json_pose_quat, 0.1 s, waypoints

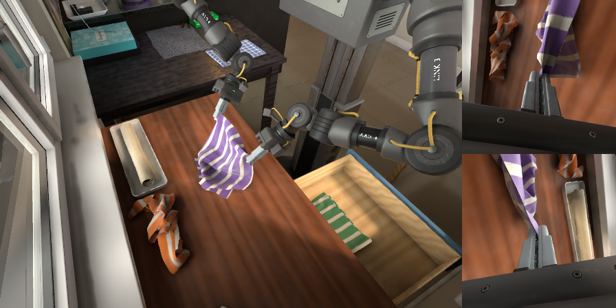R 456 -69 967, 66 24 -71, 74 -3 67, 2. L 463 176 966, 65 -22 -73, -74 3 -67, 3. Camera 783 602 1606, -32 -57 -76, -86 51 -1
{"right": {"position": [0.456, -0.069, 0.967], "rotation": [0.169, 0.632, 0.676, 0.338], "gripper": 0.002}, "left": {"position": [0.463, 0.176, 0.966], "rotation": [0.181, -0.618, 0.694, -0.321], "gripper": 0.003}}

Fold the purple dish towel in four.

{"right": {"position": [0.428, -0.072, 0.935], "rotation": [0.175, 0.631, 0.677, 0.337], "gripper": 0.000}, "left": {"position": [0.435, 0.174, 0.935], "rotation": [0.185, -0.618, 0.692, -0.324], "gripper": 0.006}}
